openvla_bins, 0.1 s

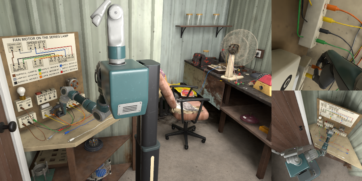R -606 181 1400, -79 59 -18, 32 65 69, 1, tips 18 34 106, 19 56 108, 7 45 64, -10 43 56, -22 42 51. Base. Camera 1520, 0 -94 -35

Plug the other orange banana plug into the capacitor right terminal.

127 128 129 128 128 128 0 129 132 126 129 124 126 128 128 128 128 128 128 128 128 128 128 128 128
